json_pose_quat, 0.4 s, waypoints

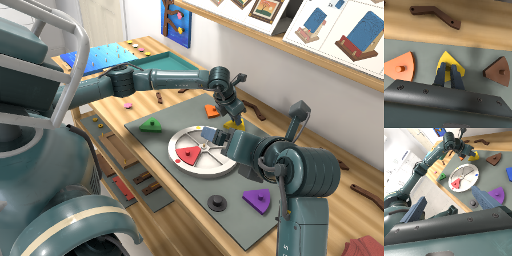R 367 -209 266, 29 82 -49, 76 -51 -41, 110. L 674 42 39, 47 -5 -88, -12 -99 -1, 13. Base. Camera 29 -480 628, 51 60 -62, 79 -62 5
{"right": {"position": [0.367, -0.209, 0.266], "rotation": [0.382, -0.804, -0.315, -0.329], "gripper": 0.110}, "left": {"position": [0.674, 0.042, 0.039], "rotation": [0.009, 0.967, -0.062, 0.246], "gripper": 0.013}, "base": [0.000, 0.000, 0.000]}

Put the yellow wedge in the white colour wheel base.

{"left": {"position": [0.672, 0.042, 0.046], "rotation": [0.010, 0.967, -0.062, 0.246], "gripper": 0.000}}
